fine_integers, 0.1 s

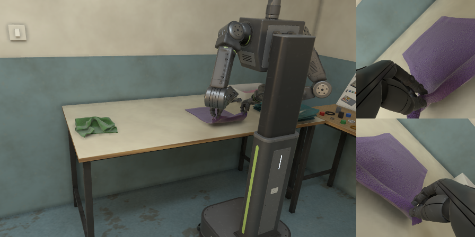R 245 -93 69, 10 0 -100, 100 -1 10, 2, tips 14 46 103, 18 60 105, 4 60 105, -10 54 102, -23 56 92. L 263 99 70, 10 0 -100, -100 0 -10, 0, tips 13 -30 105, 23 -41 105, 3 -43 106, -11 -38 102, -23 -40 91. Base. Camera -1075 1063 658, 83 -44 -36, -45 -89 6
24518,-9275,6925,21774,21626,1073,167,1387,4583,10276,1769,5985,10539,361,6035,10537,-1050,5406,10234,-2347,5574,9163,26276,9946,6965,-21701,21748,-1047,0,1311,-3027,10526,2266,-4093,10514,325,-4293,10566,-1069,-3816,10178,-2285,-3994,9122,0,0,0

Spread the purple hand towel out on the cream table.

22414,-9248,4390,22092,21947,414,0,1548,6086,9534,1744,4745,10238,347,5420,10357,-1053,5451,10235,-2344,5561,9162,24108,9979,4327,-22015,22064,-378,0,1527,-5523,9439,1680,-2997,10005,388,-3584,10213,-1063,-3882,10165,-2282,-3998,9122,8,17,1
